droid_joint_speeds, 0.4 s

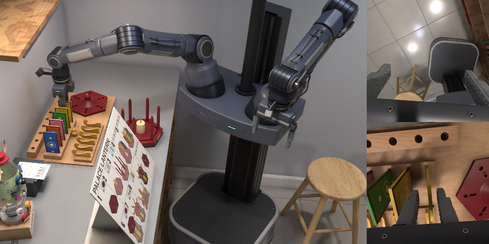R joints 9 63 -72 68 51 66 -9, 463 -562 114, -1 0 -100, -86 -51 0, 26. L joints 2 -1 0 114 -22 67 7, 344 284 310, 0 0 -100, 0 -100 0, 110. Torso joints 585. Base. Camera 1508 696 1292, -66 -43 -62, -58 82 5

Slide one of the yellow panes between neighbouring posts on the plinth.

[0.05, 0.09, 0.05, 0.00, 0.07, -0.10, -0.01, 1.00, 0.00, 0.00, 0.00, 0.00, 0.00, -0.01, 0.00, 0.00, 0.002, 0.000, 0.000, 0.000]
